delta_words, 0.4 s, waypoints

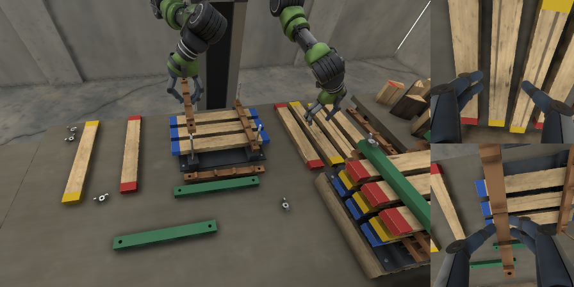R -82 425 565, 1 100 -1, 99 -1 14, 18, tips 0 -18 144, 12 17 146, -12 19 145. L 426 557 628, 0 100 0, 98 0 22, 65, tips 0 42 146, 12 -41 147, -12 -41 147. Base. Camera 629, 2 75 66, 100 -3 0

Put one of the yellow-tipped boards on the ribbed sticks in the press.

R right 0 close 15t500517493i500479490m500489496 L down 3 near 1 tipaway 0 open 1t500501500i500500500m500500500 B500500500
